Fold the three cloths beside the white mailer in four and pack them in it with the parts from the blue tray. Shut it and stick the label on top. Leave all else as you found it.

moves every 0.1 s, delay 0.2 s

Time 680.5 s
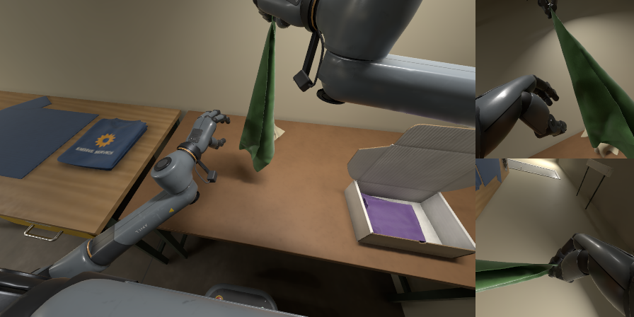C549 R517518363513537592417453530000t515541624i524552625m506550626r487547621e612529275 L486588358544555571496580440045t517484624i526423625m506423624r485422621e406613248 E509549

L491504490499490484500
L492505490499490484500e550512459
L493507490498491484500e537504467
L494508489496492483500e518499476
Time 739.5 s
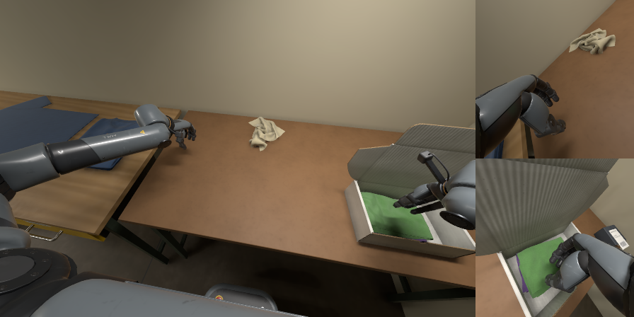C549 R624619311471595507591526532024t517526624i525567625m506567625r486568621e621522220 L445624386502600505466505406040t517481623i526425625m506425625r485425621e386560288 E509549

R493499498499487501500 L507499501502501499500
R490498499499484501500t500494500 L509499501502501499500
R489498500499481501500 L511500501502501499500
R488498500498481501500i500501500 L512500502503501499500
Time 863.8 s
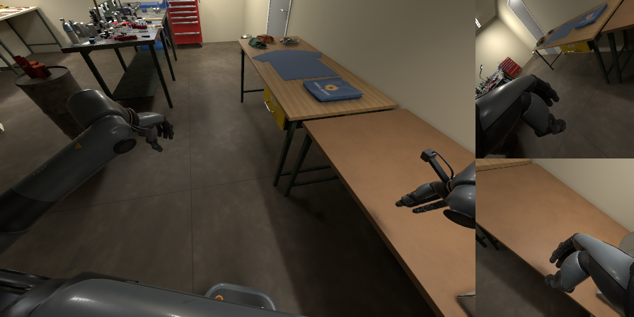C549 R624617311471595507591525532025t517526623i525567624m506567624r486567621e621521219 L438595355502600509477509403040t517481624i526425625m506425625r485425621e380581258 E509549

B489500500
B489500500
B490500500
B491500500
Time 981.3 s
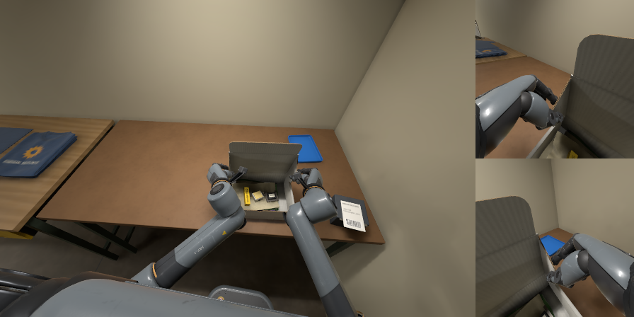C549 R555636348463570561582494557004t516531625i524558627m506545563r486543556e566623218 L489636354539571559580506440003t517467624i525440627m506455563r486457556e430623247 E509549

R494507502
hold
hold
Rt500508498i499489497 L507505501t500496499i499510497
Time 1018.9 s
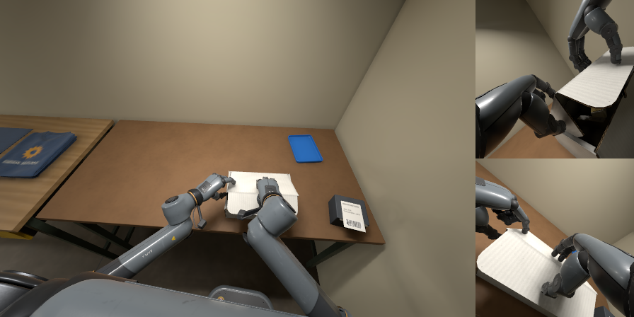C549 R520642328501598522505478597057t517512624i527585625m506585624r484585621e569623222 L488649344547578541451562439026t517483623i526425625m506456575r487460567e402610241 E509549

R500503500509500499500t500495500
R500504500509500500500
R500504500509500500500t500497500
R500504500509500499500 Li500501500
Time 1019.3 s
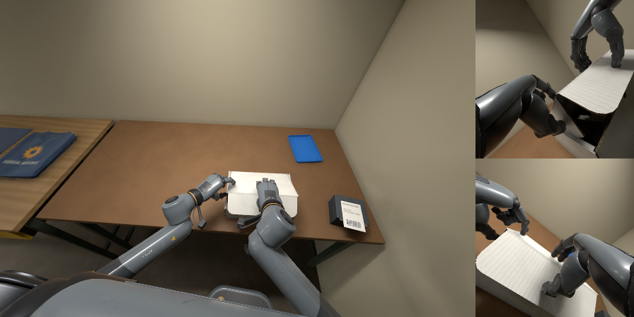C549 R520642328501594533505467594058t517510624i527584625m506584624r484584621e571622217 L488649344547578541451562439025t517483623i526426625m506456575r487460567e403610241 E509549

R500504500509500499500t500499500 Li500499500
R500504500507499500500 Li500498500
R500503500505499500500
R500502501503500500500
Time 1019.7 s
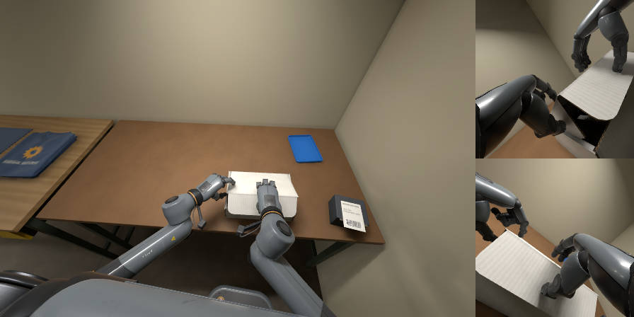C549 R520644329502589546504454589059t517508624i527584625m506584624r484584621e572621214 L488649344547578541451562439025t517483623i526426625m506456575r487460567e403610241 E509549

Rt500501500 Li500499500
hold
hold
R501501501502500500500t500505500i500496500m500496500r500496500
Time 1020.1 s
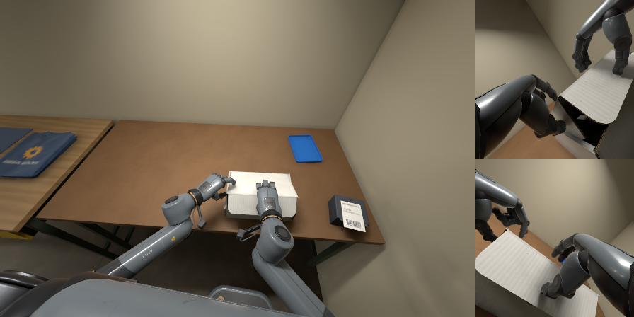C549 R520644329502588548504452588059t517508624i527584625m506584624r484584621e572621213 L488649344547578541451562439026t517483623i526425625m506456575r487460567e402610241 E509549

R501502501504500500500i500498500m500499500
R501503502507500499500t501511500i500495500m500497500
R501504502508500499500t501518498i499492499m500496499
R501505502509500499500t501518498i499491499m500494499
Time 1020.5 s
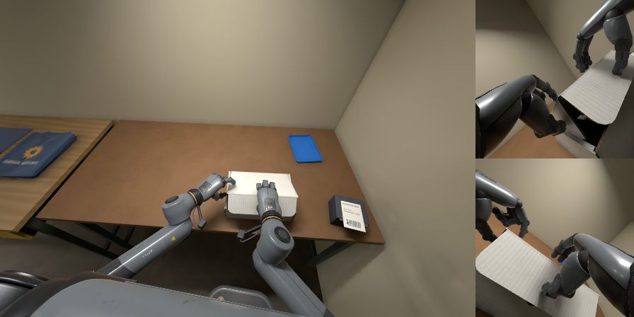C549 R520644329502585553504447585053t517512624i527581625m506582624r484581621e572620212 L488649344547578541451562439026t517483623i526424625m506456575r487460567e403610241 E509549

R500505502509500500500t500496500i500502500m500499500
R500504501509500500500t500490501i500504500 Li500501500
R500504501509500499500t500488501i500505500m500502501
R500504502509500499500t500492500i500502500
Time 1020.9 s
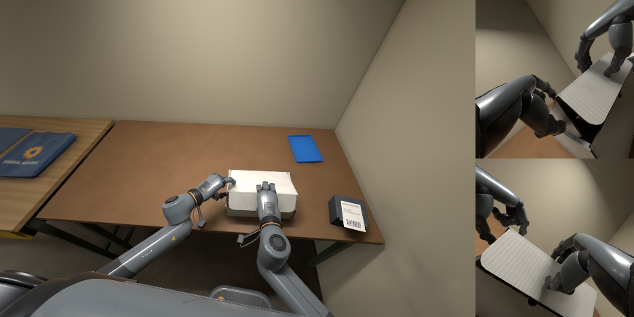C549 R521646330503577563504436577045t517517623i526578625m506579624r484581621e574620211 L488649344547578541451562439026t517483623i526424625m506456575r487460567e403610241 E509549

R500504502508500500500
R501503502507500500500i500499500
R500502502505500500500
R500501502503500500500t500501500
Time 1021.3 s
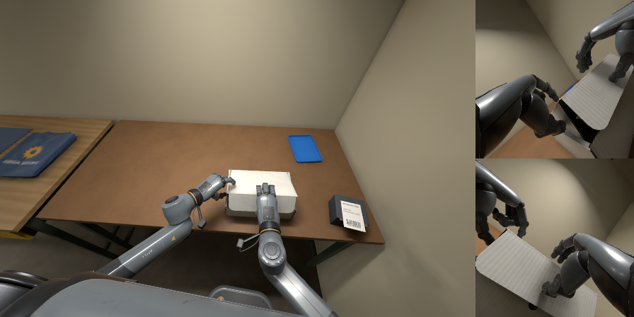C549 R521646331504570571503429570054t517510623i527580625m506580625r484581621e577619214 L488649344547578541451562439026t517483623i526425625m506456575r487460567e403610241 E509549

Rt500502501
Rt500503501
Rt500504501
Rt500504500
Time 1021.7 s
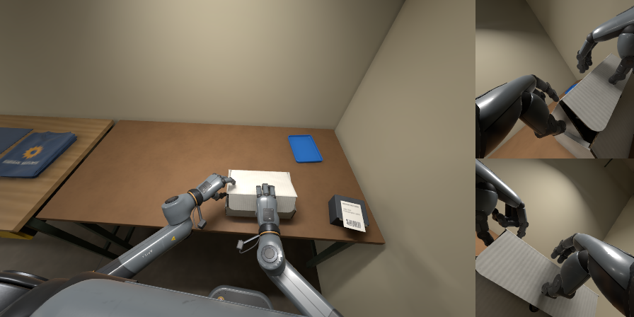C549 R520647331503567574503426567053t517510624i527580625m506580625r484581621e578619214 L488649344547578541451562439026t517483623i526425625m506456575r487460567e403610241 E509549

Rt500504500
hold
hold
Rt500502499
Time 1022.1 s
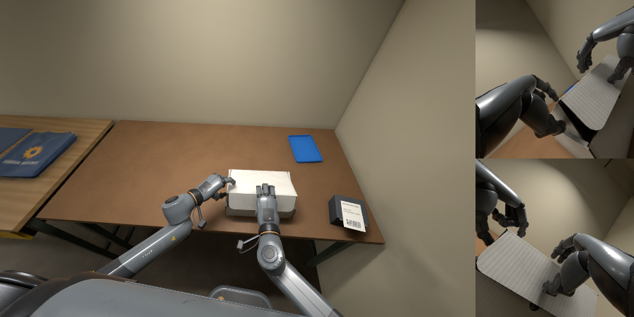C549 R520647331503567574503426567050t516513624i527580625m506580625r484581621e578619214 L488649344547578541451562439026t517483623i526425625m506456575r487460567e403610241 E509549

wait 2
Rt501502500
hold
L499499500t500495500i500504500
L498498500
L497496501i500504500
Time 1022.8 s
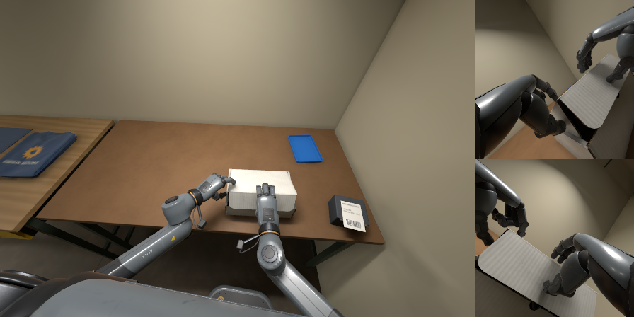C549 R520646331504567574503426567049t517514623i527580625m506580625r484581621e578619215 L488649344547578541451562439023t517481623i526427625m506456575r487460567e402610241 E509549

L496496501t500497500i500504500
L496496501t500497500i500504500
L497496500t500497500i500504500
L497495500t500497500i500504500
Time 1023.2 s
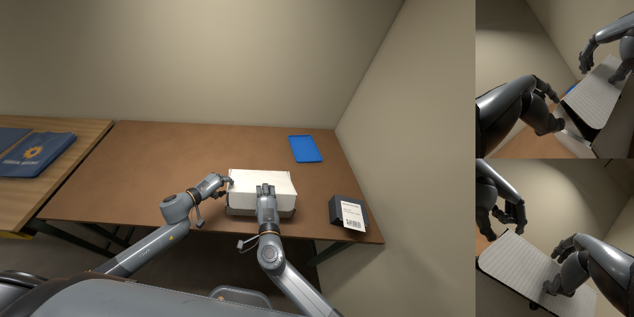C549 R521646331504567574503426567049t517514623i527580625m506580625r484581621e578619215 L487647344547578541451562439016t517477623i525432625m506456575r487460567e401609241 E509549

L497495501t500496500i500504500
L498495502499500501500i500504500
L499495502499501501500t500496500i500505500
L499495502499501501500t500496500i500505500
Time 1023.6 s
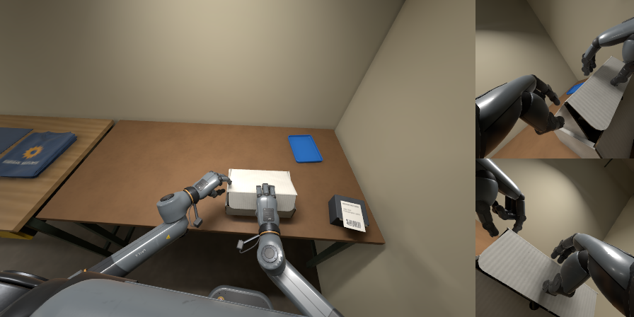C549 R521646331504567574503426567049t517514623i527580625m506580625r484581621e578619215 L486645345547579541450561439010t517473623i525437625m506456575r487460567e398607242 E509549

L500494502t500496500i500505500
Rt500500501 L500494502498500501500t500496500i500505500
L500495502498501501500t500496500i500505500
L500495502499501501500t500496500i500505500
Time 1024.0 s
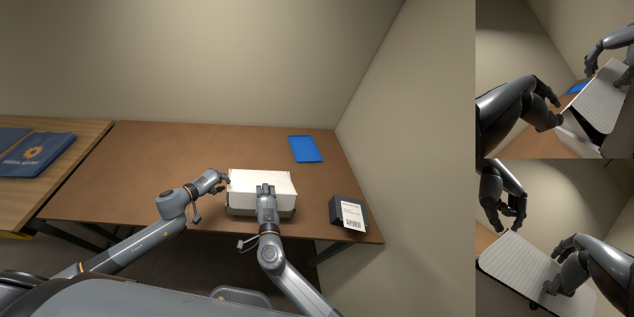C549 R520646331503567574503426567049t517514624i527580625m506580625r484581621e578619215 L485642345546580538449559438002t517468623i524443625m506456575r487460567e395604246 E509549

L500494502499500501500t500496500i500505500
L500494502499500501500t500496500i500505500
Rt500500499 L500495501499501501500t500496500
L500495502499501501500t500496500
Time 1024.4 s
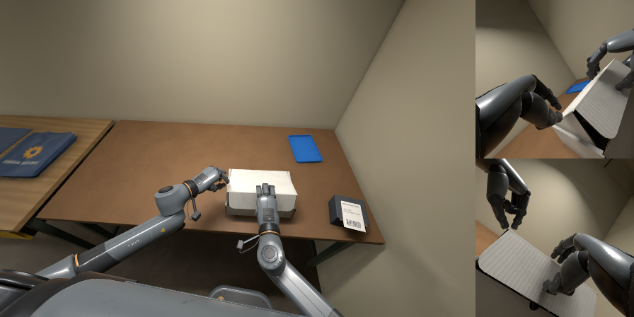C549 R520646331503567574503426567049t517514624i527580625m506580625r484581621e578619215 L485640346545581537448558437000t517464623i524448625m506456575r487460567e392601249 E509549

Rt500499499 L501495503499501501500t500496500
L502496504498501502500t500499499i500502499
L502496505t500495498i499507498m500500499r500500499
L502496505498500501500m500500497r500500497
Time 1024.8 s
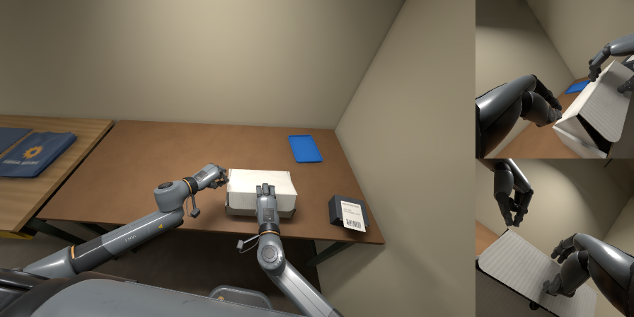C549 R521646331504567574503426567050t517514623i527580625m506580625r484581621e578619215 L486638347544583535446556437000t517461624i524449625m506456575r487460567e389597254 E509549

L502497504498501501500t501496499i500504499
Rt501500501 L502496505499501502500m500500497r500500497
L502497505499501502500m500500497r500500497
L502496505498501501500t501496499r500499498
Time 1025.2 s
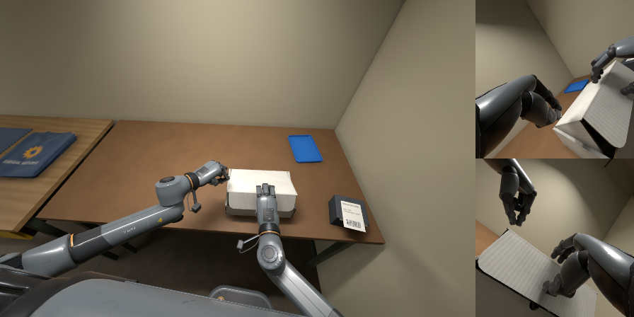C549 R520646331504567574503426567050t517513623i527580625m506580625r484581621e578619215 L487636349542584533444553436000t517461623i524450625m506456571r487460563e388594259 E509549

L501497505498501501500
L501496505499500502500
L502497504499500502500
L503496504498501501500
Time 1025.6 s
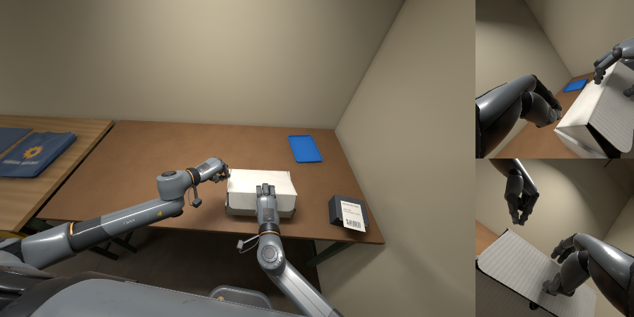C549 R521646331504567574503426567050t517513624i527580625m506580625r484581621e578619214 L487635351541586531442551436000t517461623i524450625m506456569r487459562e387590265 E509549

L502497505498501501500
L501496506t501497499i500503499
L501497505498500502500
Rt500500499 L502498505498501502500t500497499
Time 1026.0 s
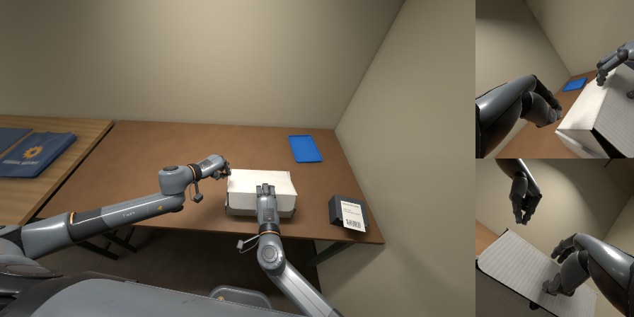C549 R520646331504567574503426567050t517513624i527580625m506580625r484581621e578619214 L488634352540587529441548435000t517461623i524450625m506456569r487459562e386586269 E509549

L503500505
L503501505499501501500
Rt500501500 L504500505498501502500
L504499505
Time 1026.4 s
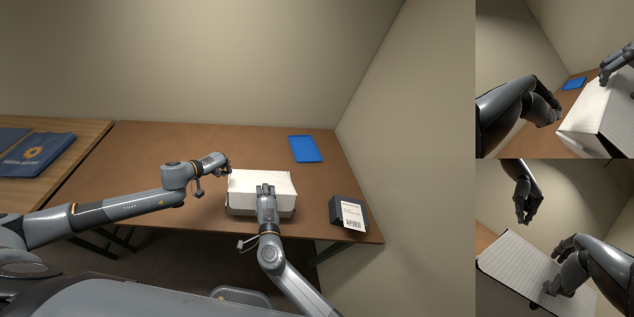C549 R521647331504567574503426567050t517513623i527580625m506580625r484581621e578619215 L489633355538589526439545435000t516461623i524450625m506456569r487459562e386583274 E509549

L503500505499500501500
L503500505498501501500
L503500506498501502500
L503500506
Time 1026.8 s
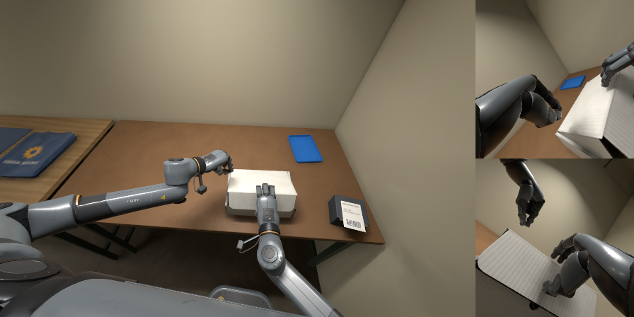C549 R520646331504567574503426567050t517513623i527580625m506580625r484581621e578619215 L490633356537590524438543434000t516461623i524450625m506456569r487459562e387580279 E509549

Rt500502501 L503500505499500501500
L504500505498501501500
L504501505498501502500
L504501505
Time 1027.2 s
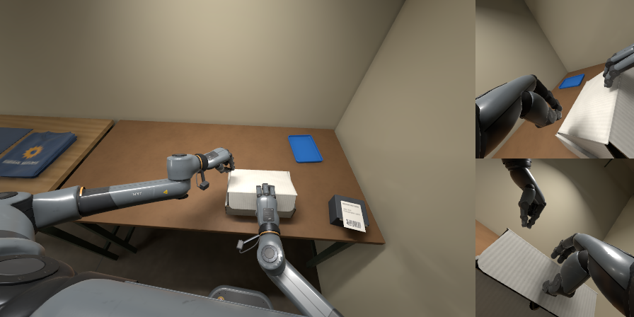C549 R520646331504567574503426567050t517514624i527580625m506580625r484581621e578619215 L492633359535591521436540434000t516461623i524450625m506456569r487459562e388578283 E509549

L504501504499500501500
L504501504499501501500
L504501505499501501500
Rt500501499 L504501505
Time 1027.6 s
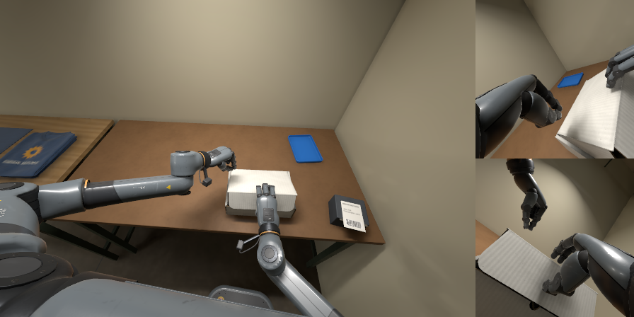C549 R520646331504567574503426567049t517514624i527580625m506580625r484581621e578619215 L493634361534592520435538434000t516461623i524450625m506456569r487459562e390576287 E509549

L504501505499500501500
L504501504
L504500504499501501500
L504501504498501502500
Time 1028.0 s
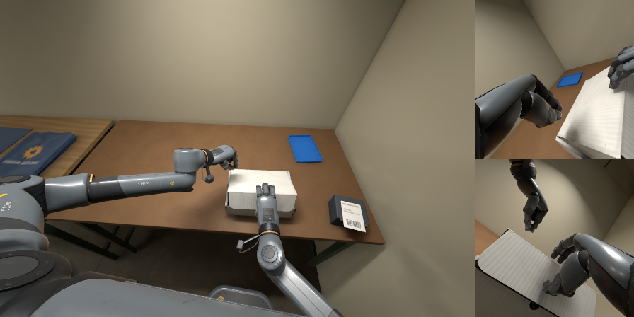C549 R520647331504567574503426567050t517513623i527580625m506580625r484581621e578619214 L495634362533593518435536434000t516461623i524450625m506456569r487459562e392575290 E509549

L504501505
L504501505499500501500i500502499
L504501505
L504502504499501501500
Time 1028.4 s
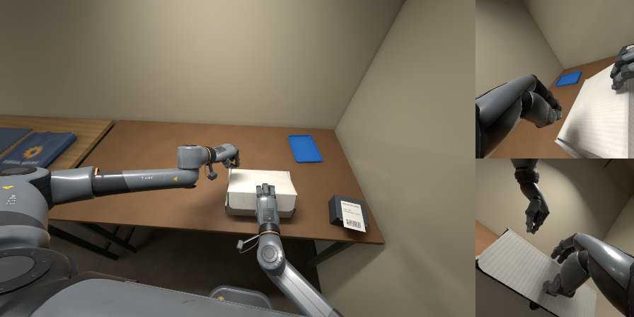C549 R520646331504567574503426567050t517514623i527580625m506580625r484581621e578619215 L497634364531594516433534434000t516461623i524451625m506456569r487459562e394573294 E509549

L505502504499501501500t501497499
Rt501501501 L505501504499500501500i500499500m500500501r500500501
L504501504499500501500
L504501504499501501500m500500501
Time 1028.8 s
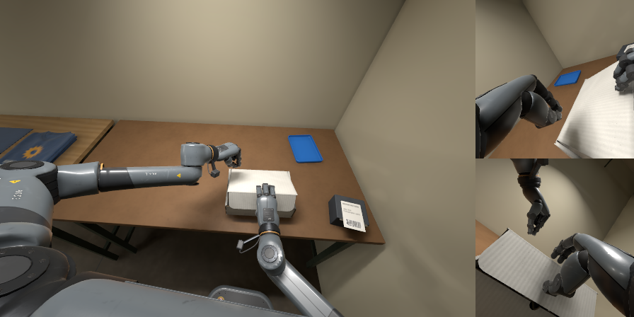C549 R520646331504567574503426567050t517514623i527580625m506580625r484581621e578619215 L499635366530594514432532434000t516463623i524452624m506456569r487459562e396572297 E509549

L504502504499501501500m500500501
R500501501 L504502504499500501500
L504501504499500501500
L504501504499500501500
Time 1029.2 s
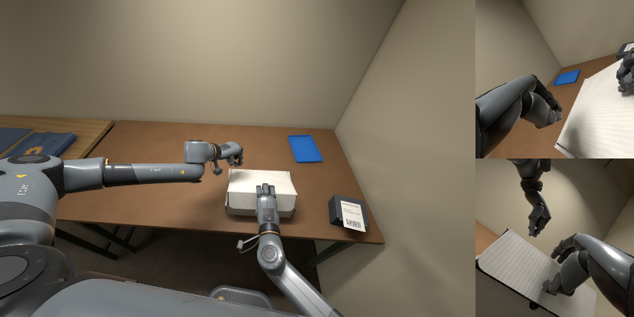C549 R521646331504567574503426567049t517514624i527580625m506580625r484581621e578619215 L500636368529595513431530434000t516463623i524452624m506456571r487459562e398570299 E509549

L504501505499501501500t500497499
Rt500500499 L505502504499501501500
Rt500499499 L505502504499500501500
L504502504499500501500t501496499
